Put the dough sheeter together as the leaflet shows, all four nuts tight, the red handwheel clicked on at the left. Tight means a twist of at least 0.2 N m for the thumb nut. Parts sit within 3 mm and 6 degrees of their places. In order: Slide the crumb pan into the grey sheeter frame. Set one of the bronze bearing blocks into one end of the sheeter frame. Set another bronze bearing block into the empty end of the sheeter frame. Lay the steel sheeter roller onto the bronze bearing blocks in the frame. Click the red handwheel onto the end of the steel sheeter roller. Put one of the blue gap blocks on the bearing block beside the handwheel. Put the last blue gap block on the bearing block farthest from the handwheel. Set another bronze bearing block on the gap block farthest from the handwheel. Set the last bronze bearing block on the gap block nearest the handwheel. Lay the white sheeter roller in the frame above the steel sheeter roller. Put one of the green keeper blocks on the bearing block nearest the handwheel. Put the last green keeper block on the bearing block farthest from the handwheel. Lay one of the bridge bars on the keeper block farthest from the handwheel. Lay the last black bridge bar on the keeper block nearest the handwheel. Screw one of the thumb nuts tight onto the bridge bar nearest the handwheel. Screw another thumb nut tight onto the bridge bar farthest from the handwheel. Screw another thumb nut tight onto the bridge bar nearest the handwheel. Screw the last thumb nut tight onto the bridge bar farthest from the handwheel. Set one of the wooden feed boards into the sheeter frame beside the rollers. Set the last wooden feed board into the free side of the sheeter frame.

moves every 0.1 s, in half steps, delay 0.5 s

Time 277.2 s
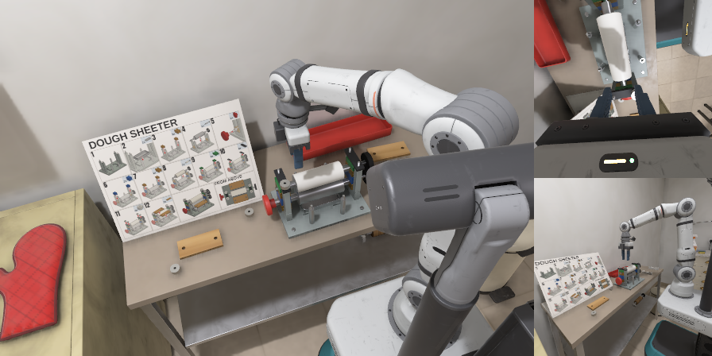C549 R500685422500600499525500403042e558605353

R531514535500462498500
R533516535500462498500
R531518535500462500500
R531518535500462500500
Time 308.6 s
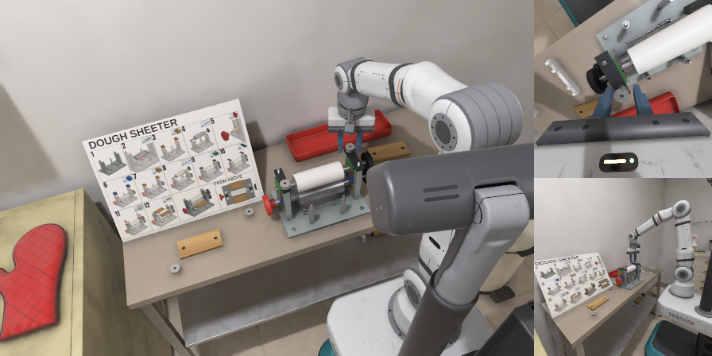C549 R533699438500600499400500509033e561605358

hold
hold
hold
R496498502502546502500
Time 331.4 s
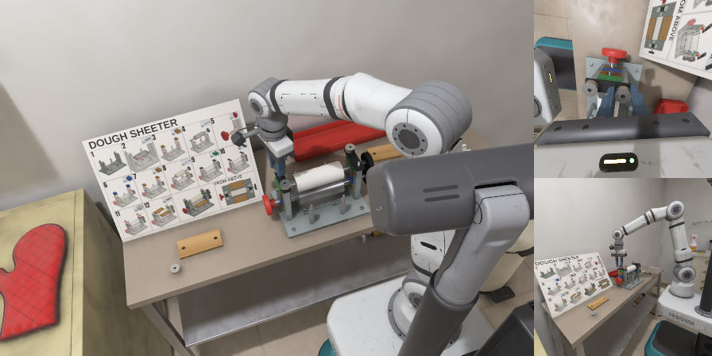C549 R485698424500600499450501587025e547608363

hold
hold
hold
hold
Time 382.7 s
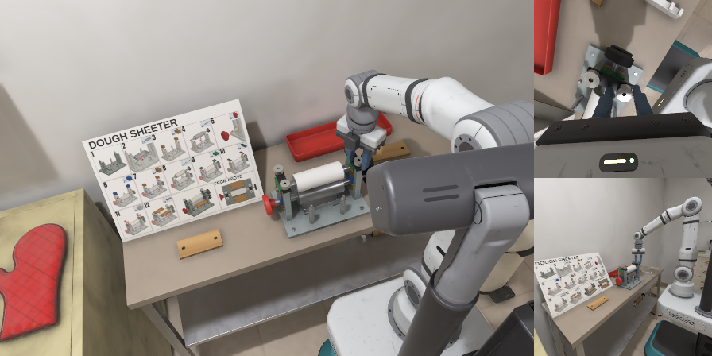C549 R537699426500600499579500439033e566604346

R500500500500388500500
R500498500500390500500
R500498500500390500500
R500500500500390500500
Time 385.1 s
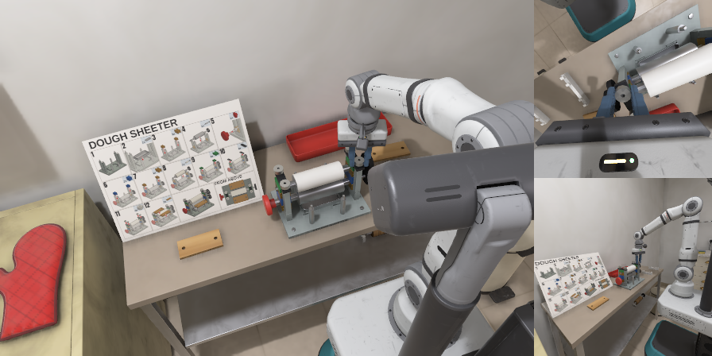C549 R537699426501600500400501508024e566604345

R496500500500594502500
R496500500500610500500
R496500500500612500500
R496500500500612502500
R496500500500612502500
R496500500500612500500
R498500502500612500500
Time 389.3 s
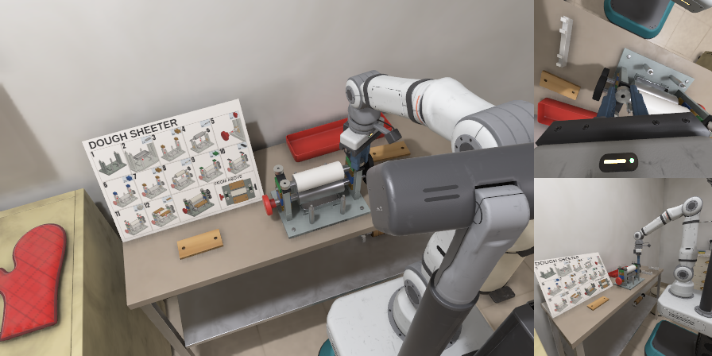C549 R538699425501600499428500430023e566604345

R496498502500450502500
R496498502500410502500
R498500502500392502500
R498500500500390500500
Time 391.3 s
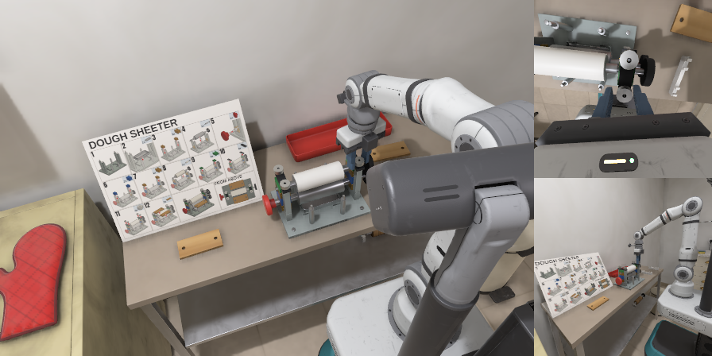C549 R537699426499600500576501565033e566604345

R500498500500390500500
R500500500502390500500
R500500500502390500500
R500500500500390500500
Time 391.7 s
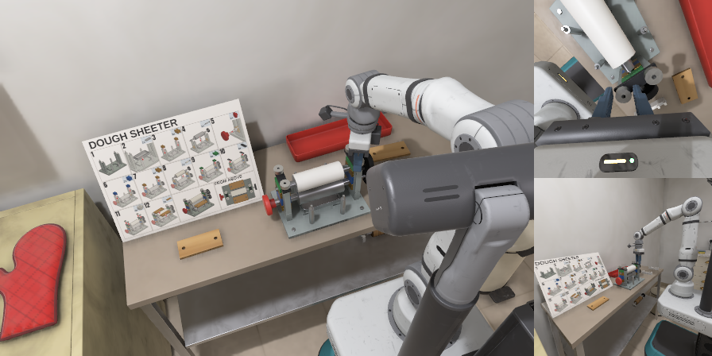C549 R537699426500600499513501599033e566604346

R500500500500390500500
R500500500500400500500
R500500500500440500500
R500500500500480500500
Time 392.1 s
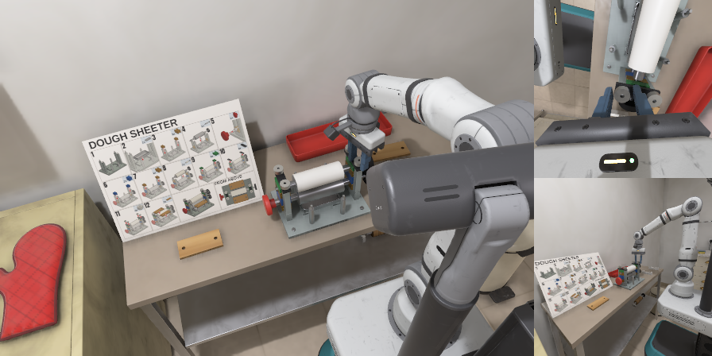C549 R537699426500600500436500576033e566604346

hold
R500498500500500500467
hold
R500500500
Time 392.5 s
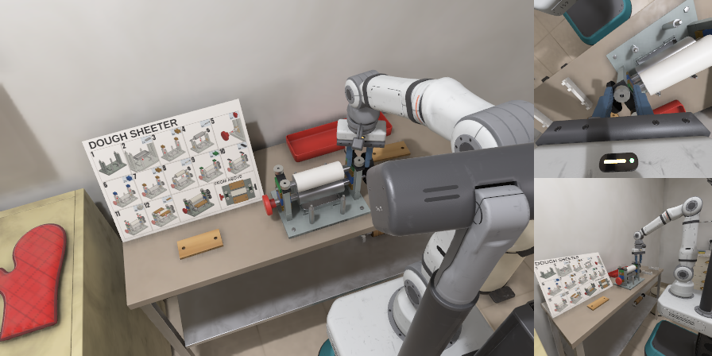C549 R537699426500600499400500509033e566604346

hold
hold
hold
R496500500500544500500
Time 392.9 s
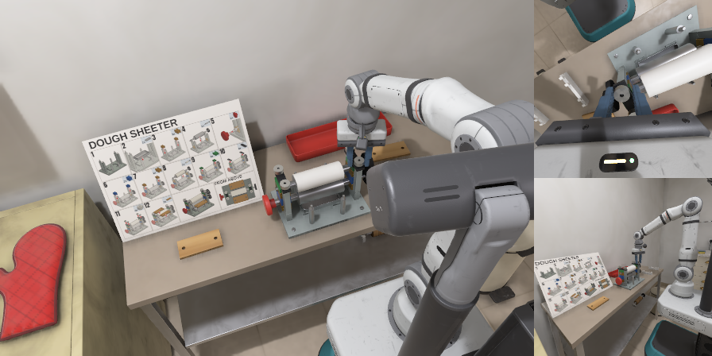C549 R537699426500600499400500508027e566604345

R496500500500586500500
R496500500502602500500
R496500500502604500500
R496500500500604500500
R496500500500604500500
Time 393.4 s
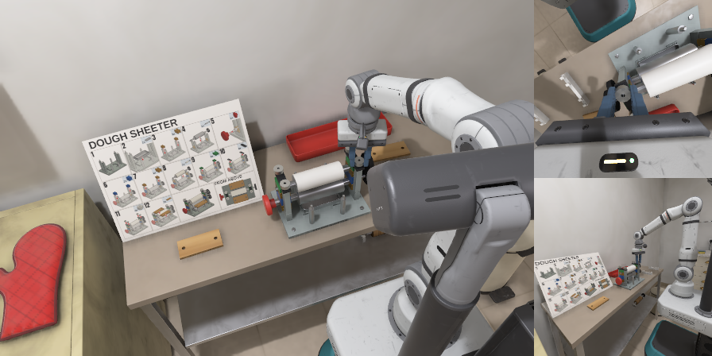C549 R537699426500600499400500508023e566604345

R496500500500606500500
R496500500500606500500
R496500500500604500500
R496500500500604500500
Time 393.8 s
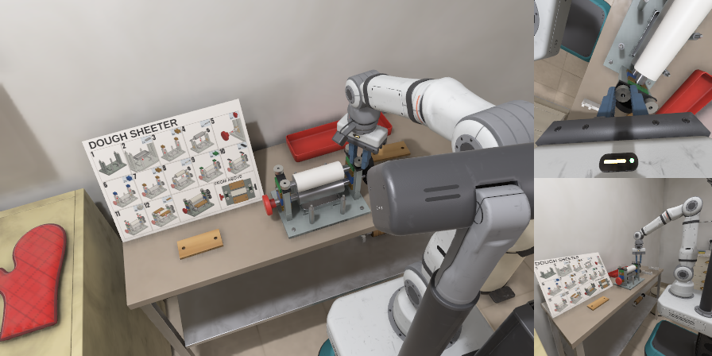C549 R537699426500600500429501570023e566604345

R496500500500604500500
R496500500500604500500
R496500500500604500500
R496500500500606500500
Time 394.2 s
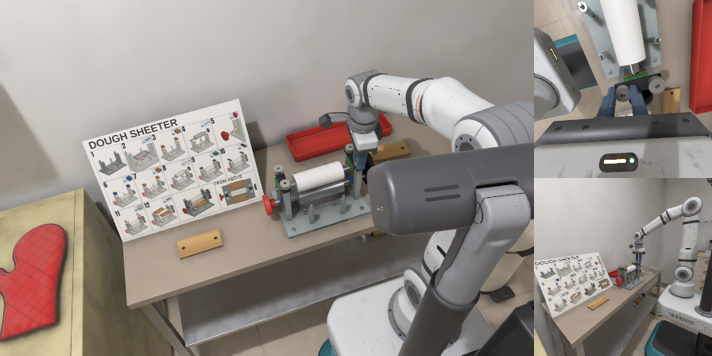C549 R537699426500600499508501600023e566604346

R496500500500606500500
R496500500500604500500
R496500500500604500500
R496500500500604500500
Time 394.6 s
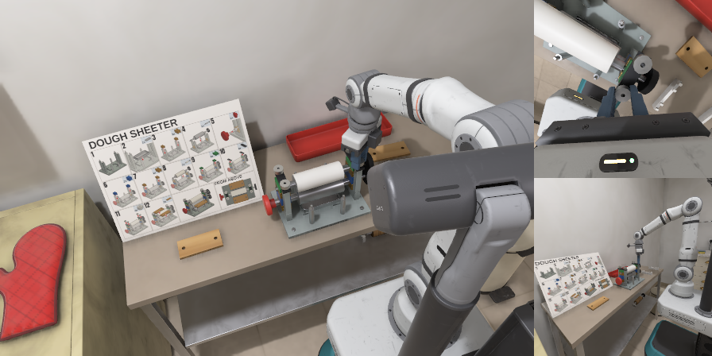C549 R537699426500600499569501573023e566604346

R496500500500604500500
R496500500500604500500
R496500500500606500500
R496500500500606500500
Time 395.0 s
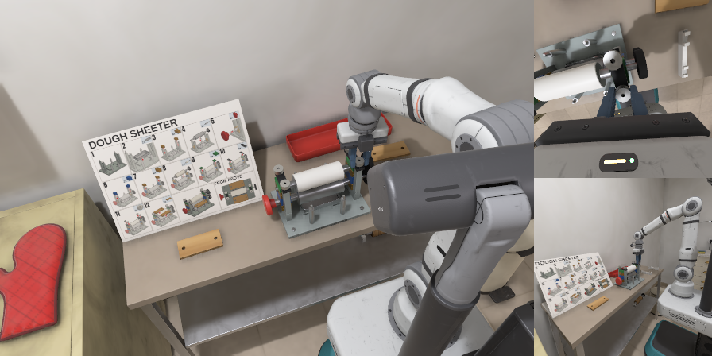C549 R537699426500600499600501503023e566604345

R496500500500604500500
R496500500500604500500
R496500500500604500500
R496498500500604500500
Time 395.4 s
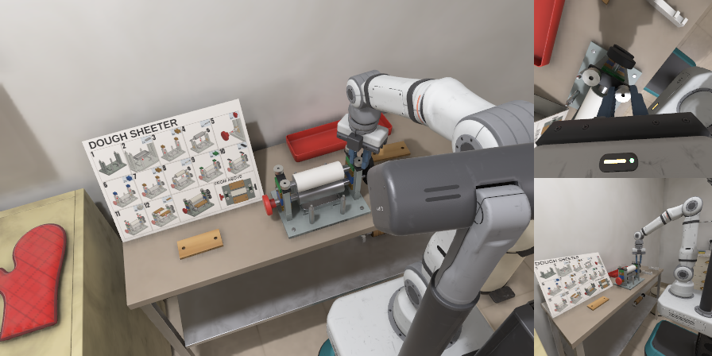C549 R537699426499600500574500433023e566604345

R496498500500604500500
R496498500500598500500
R496498500500562500500
hold
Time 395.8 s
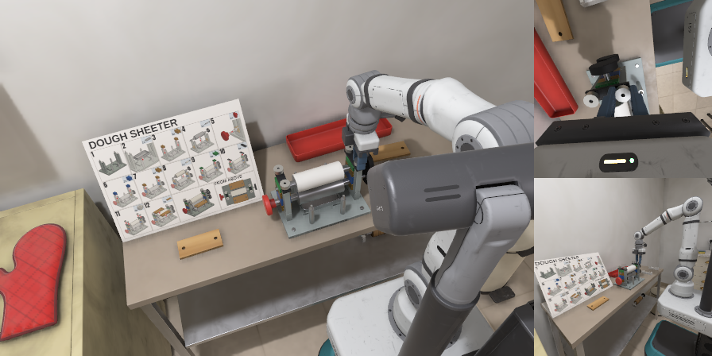C549 R537699426500600500505500400023e566604345

R496498500500504500500
hold
R500500500500500500500
hold
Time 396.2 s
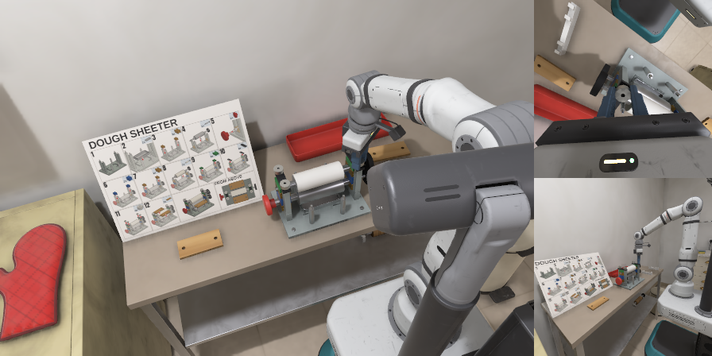C549 R537699426500600500435500424023e566604345

hold
hold
R500500500500500500510
hold
hold
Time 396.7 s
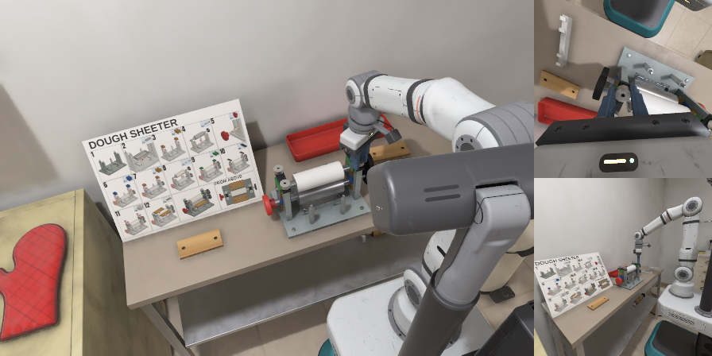C549 R537699426500600500428500430023e566604345

hold
R500500500500498500500
R498498500500464500500
R496498500500420500500
R496500500500396500500
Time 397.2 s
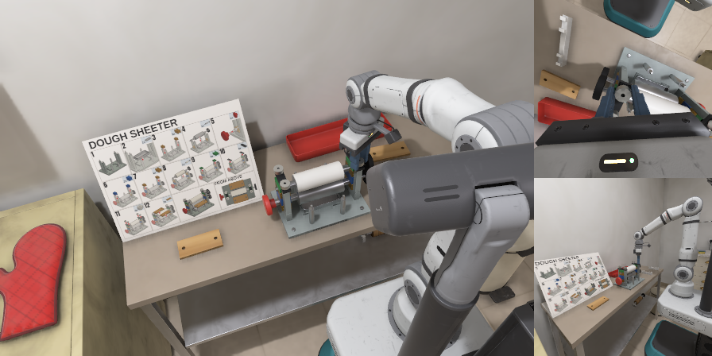C549 R537699426500600500428500430031e566604345

R498500500500390500500
R500500500500390500500
R500500500500390500500
R500500500500388500500
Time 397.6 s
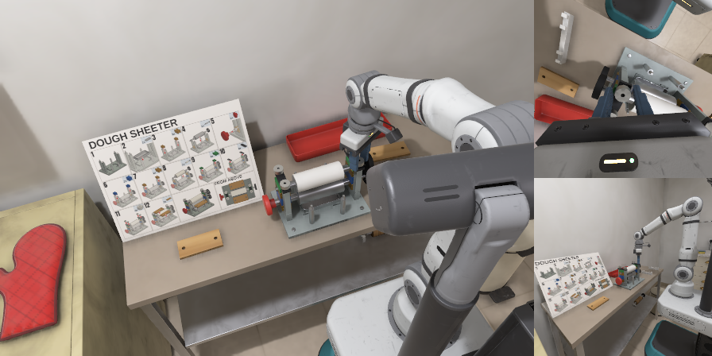C549 R537699426500600500436500423033e566604345

R500500500498388500500
R502498500498390500500
R500500500500390500500
R500500500500390500500
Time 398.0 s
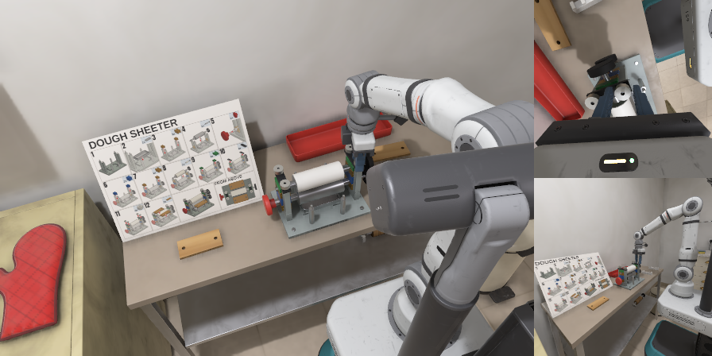C549 R537699426500600500522500402033e566604345

R500500500500390500500
R500500500500390500500
R500500500500390500500
R500500500500390500500
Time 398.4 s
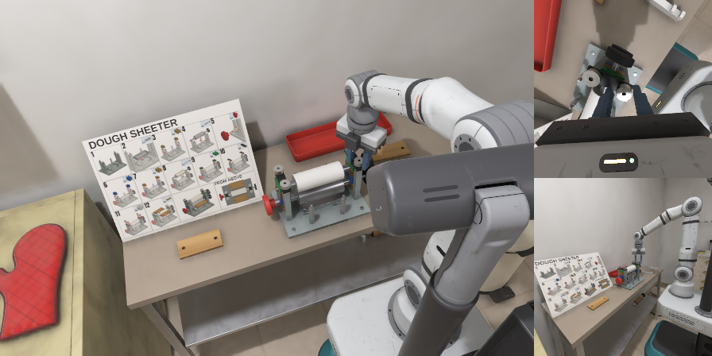C549 R537699426500600499582500442033e566604346

R500500500500390500500
R500498500500388500500
R500498500500388500500
R500500500500390500500
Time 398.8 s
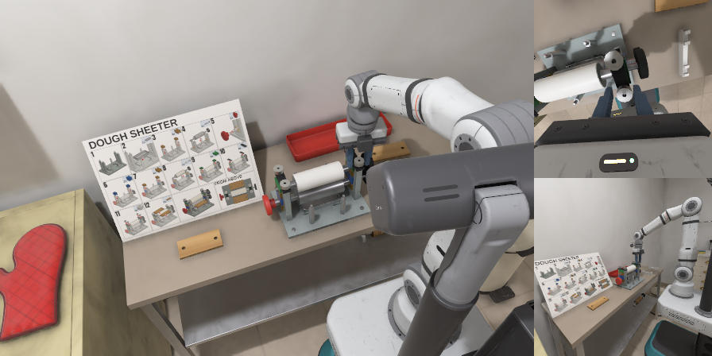C549 R537699426500600499598500522033e566604346

R500500500500390500500
R500500500500390500500
R500500500500390500500
R500500500500390500500
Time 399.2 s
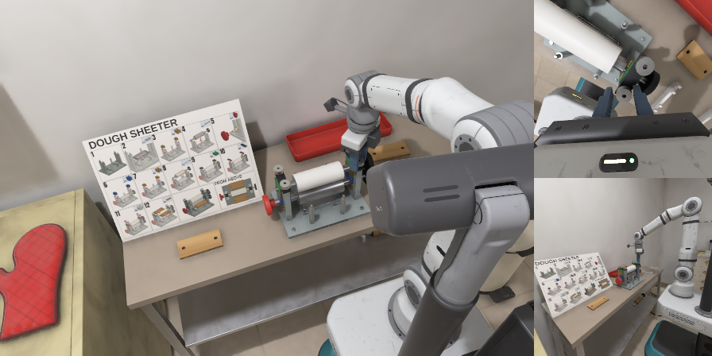C549 R537699426500600499549501587033e566604346

R500500500500390500500
R500500500500390500500
R500500500500392500500
R500500500500426502500
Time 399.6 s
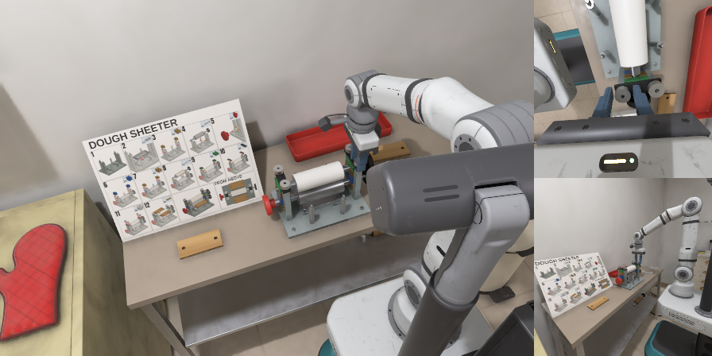C549 R537699426500600499459501591033e566604346

R500500500500470502500
hold
R500498500500500500467
hold
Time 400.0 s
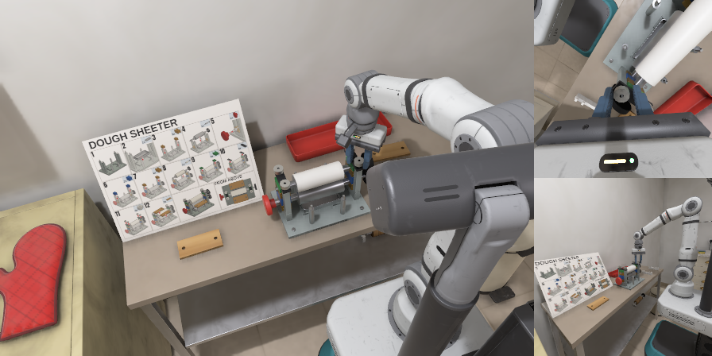C549 R537699426500600500405500531033e566604346

hold
R498500500500502500500
hold
hold
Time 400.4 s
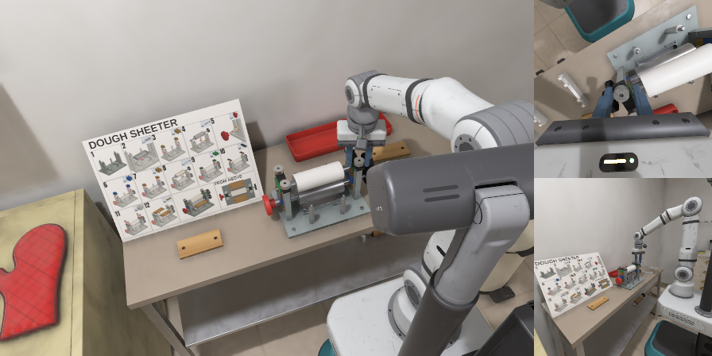C549 R537699426500600500400500508033e566604346

R496500502500544500500
R496500502500586500500
R496500502500602500500
R496500502500604500500
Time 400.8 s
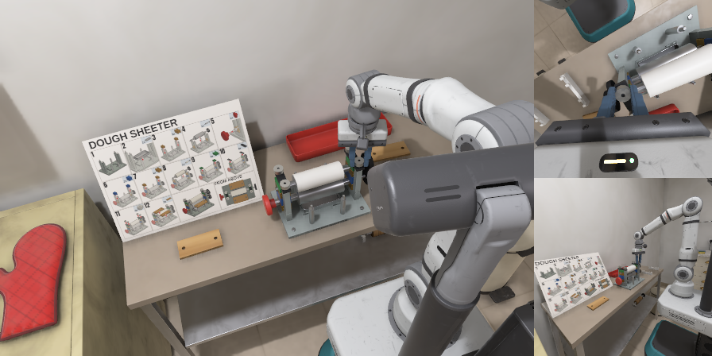C549 R537699425500600499400500508023e566604345

R496500502500604500500
R496500502500604500500
R496500500500604500500
R496500500500604500500
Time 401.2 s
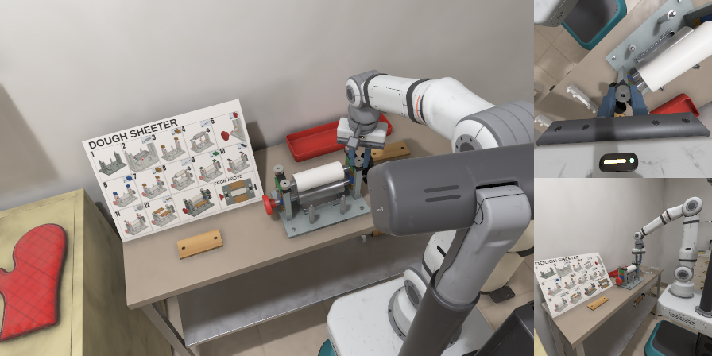C549 R537699426500600499408500539023e566604345

R498500500500606500500
R496500500500606500500
R496500500500604500500
R496500500500604500500
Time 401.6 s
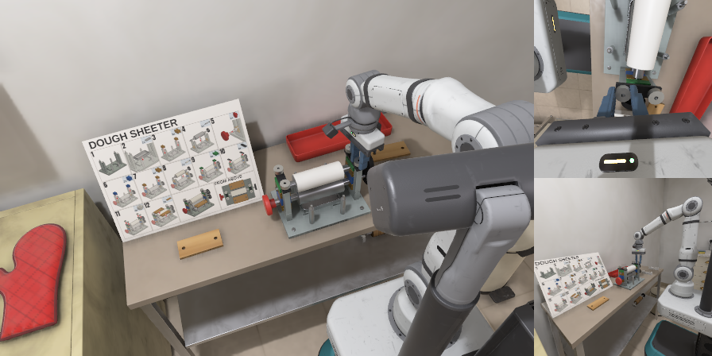C549 R537699426500600499470500595023e566604345

R496500500500604500500
R496500500500604500500
R496500500498604500500
R496500500498604500500
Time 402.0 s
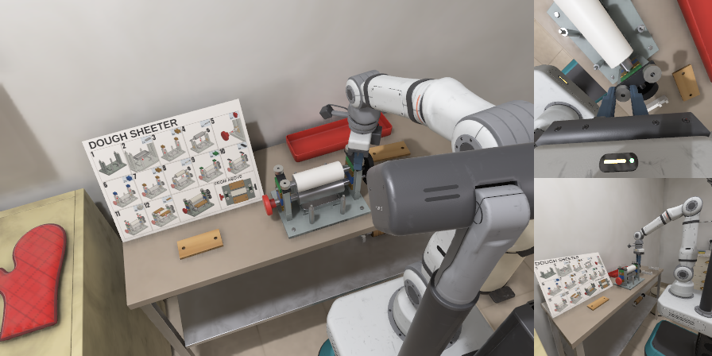C549 R537699426500600500546500589023e566604345

R496500500500606500500
R496500500500606500500
R496500500500604500500
R496498500500604500500
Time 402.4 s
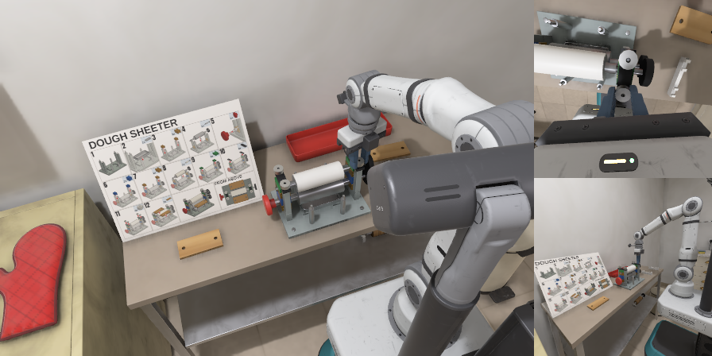C549 R537699426500600500591500541023e566604345

R496498500500604500500
R494498500500604500500
R494498500500604500500
R494498500500604500500
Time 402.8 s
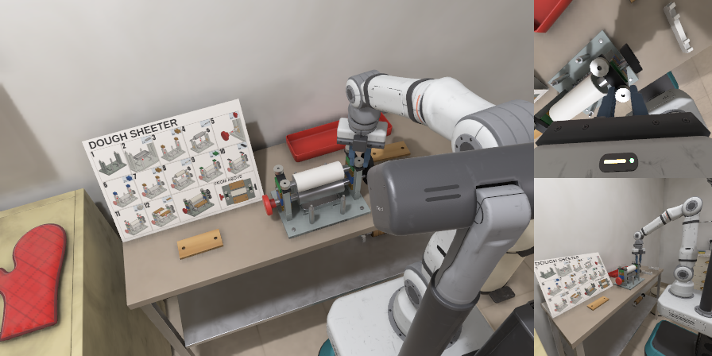C549 R537699426500600499593500465023e566604346

R494498500500606500500
R494498500500606500500
R494498500500604500500
R494498500500596500500
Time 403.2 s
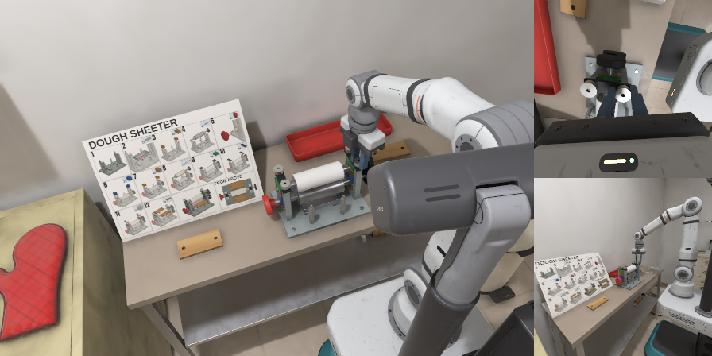C549 R537699426500600500533500406023e566604345

R494498501500562500500
hold
hold
hold
